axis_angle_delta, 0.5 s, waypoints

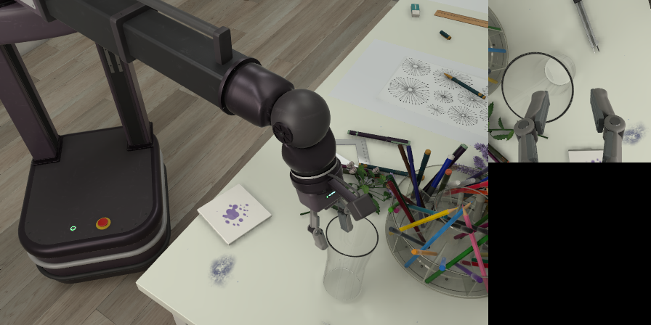R 812 586 194, 29 21 -93, 43 -90 -7, 36. Camera 1181 425 771, -68 7 -73, 16 99 -5

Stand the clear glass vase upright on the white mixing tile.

position: 0.1 0.4 -5.8; rotation: -0.18 0.97 0.13 0.1
